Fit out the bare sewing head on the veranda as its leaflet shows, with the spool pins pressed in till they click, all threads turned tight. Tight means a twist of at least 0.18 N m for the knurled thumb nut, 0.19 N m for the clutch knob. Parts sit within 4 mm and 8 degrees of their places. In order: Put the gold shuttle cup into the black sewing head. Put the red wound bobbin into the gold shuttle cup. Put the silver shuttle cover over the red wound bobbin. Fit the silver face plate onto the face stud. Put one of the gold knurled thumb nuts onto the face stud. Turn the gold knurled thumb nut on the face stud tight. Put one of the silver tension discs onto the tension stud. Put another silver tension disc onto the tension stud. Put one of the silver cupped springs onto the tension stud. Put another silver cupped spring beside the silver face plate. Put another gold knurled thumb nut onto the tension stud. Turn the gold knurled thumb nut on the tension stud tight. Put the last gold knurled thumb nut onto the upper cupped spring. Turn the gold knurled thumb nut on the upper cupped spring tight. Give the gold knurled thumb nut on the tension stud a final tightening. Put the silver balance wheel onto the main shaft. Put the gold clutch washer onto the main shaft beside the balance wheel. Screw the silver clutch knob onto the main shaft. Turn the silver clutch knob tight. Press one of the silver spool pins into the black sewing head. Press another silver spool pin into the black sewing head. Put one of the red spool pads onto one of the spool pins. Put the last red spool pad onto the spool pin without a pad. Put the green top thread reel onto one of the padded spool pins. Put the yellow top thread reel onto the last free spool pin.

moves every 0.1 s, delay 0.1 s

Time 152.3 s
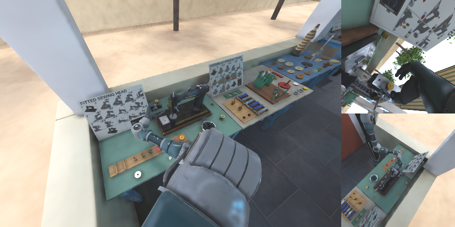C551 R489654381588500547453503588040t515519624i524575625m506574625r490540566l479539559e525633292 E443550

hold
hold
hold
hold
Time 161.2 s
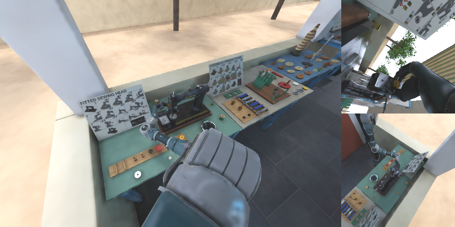C551 R496654385586499550450481585018t515531624i524563625m506565626r490541565l479539558e530632293 E443550

R500499499507500503500t502523492r499500497
R500499499519500509500i498490497m499486494r499500497l500500498
R501498499527500514500l500500498
R501498498529499515500t504525491i498490496m498485494r500500497l500501498
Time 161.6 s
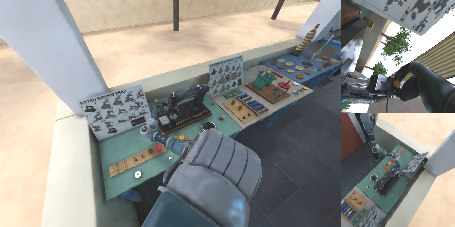C551 R496654385587497550453463580017t513531624i524562625m507565626r490541561l479539556e528632294 E443550

R501498497528500514500t505523492i498491497l501501498
R501498497526500513500t507525491i498489496r500501497l500501498
R501498497519500510500t509527489i497487495m500484493l500501498
R500498497510500505500t510530487i497484494m500484492r500501498
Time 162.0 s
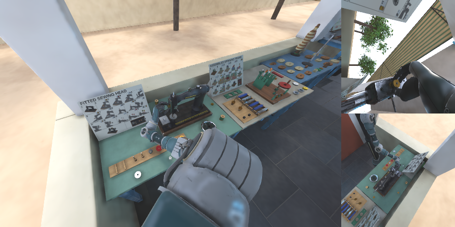C551 R496654384587496549463428559015t510533624i525564625m505563625r490541558l479541553e518630297 E443550

Rt510531486i497483493l500501498
R500500499i497482493r500501499
Rt511530487i496482493m500486494
R500500499505500503500
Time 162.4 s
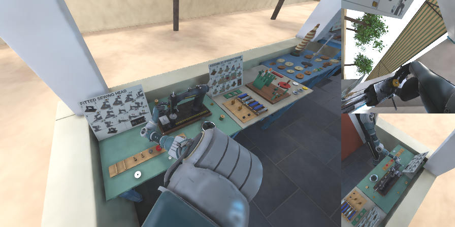C551 R496653385587495549465424555014t511533623i525564625m505561624r490542556l478542551e515630298 E443550

R500500499514500507500
R500500499516500508500
R500499498510500505500t513530486r500501499
R500499498
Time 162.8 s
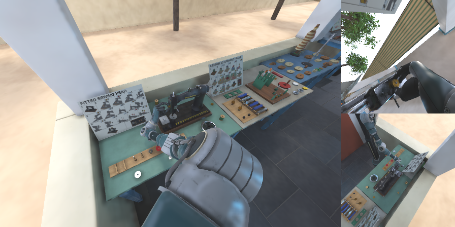C551 R496653385587495549471414542013t509534623i525564625m506561625r490542556l478542551e506626301 E443550

hold
Rt515529487i495481493
R499500499t508515495i497490497m500493497
R499500500t499500500i500499500m500500501
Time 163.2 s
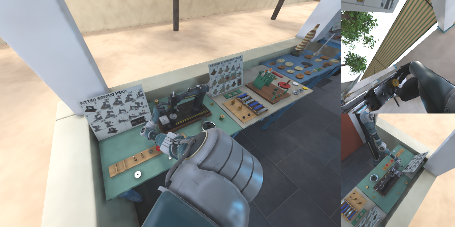C551 R496653385587495548472413541013t510534623i525565625m506560624r490543556l478542550e506626302 E443550

R499500501t500499500i500501500m500501500
Rt500499500m500501500
Rt502499500i500502500m500502499
R500500499t502499500i500503500m500502499
